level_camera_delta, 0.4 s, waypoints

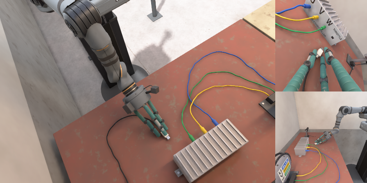R -28 765 223, 52 56 -65, 35 -83 -44, 31. Camera 789, -15 87 47, 99 16 0

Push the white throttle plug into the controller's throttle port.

R500501500500500500469
